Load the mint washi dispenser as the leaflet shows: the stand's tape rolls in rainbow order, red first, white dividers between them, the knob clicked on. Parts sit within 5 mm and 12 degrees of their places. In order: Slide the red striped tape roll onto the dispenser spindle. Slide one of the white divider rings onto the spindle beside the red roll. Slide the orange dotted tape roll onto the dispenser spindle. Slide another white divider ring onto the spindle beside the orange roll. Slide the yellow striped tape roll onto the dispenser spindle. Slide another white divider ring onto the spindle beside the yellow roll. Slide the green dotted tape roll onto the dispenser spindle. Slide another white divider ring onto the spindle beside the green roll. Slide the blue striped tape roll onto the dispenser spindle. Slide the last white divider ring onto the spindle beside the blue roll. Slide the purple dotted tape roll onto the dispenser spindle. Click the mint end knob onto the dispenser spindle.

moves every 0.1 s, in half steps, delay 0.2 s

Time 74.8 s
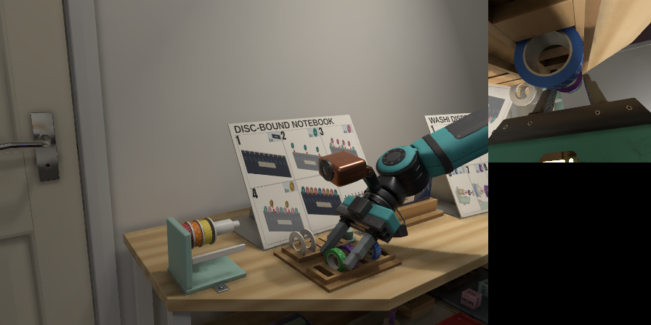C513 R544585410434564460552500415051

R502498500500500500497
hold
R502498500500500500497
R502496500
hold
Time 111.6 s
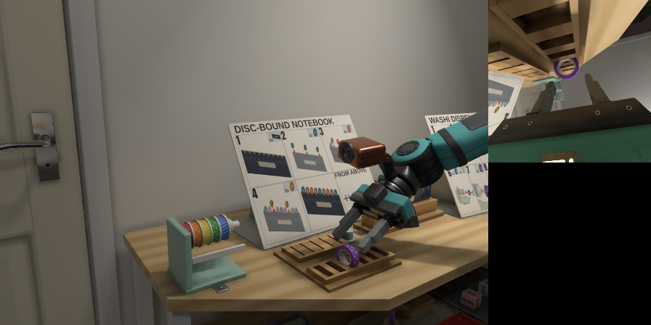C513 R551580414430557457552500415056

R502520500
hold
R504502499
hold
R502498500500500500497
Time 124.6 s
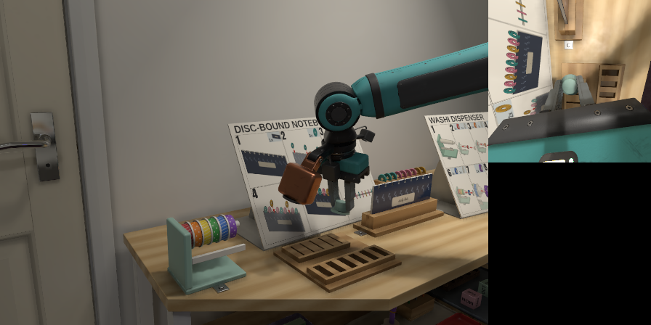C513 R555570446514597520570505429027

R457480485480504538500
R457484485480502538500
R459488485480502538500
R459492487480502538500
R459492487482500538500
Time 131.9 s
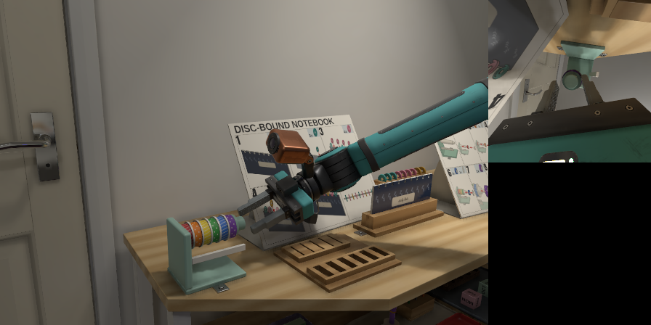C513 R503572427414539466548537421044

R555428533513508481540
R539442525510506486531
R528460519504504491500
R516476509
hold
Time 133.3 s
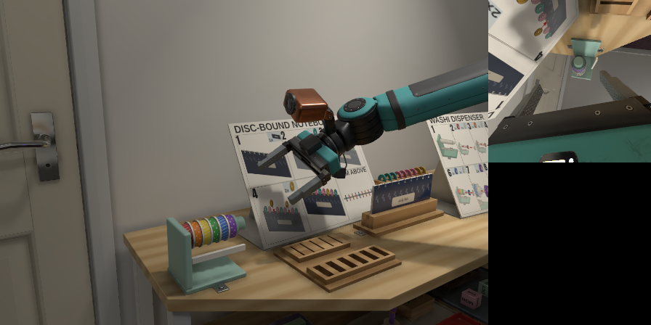C513 R516555435419553475548537421110

done
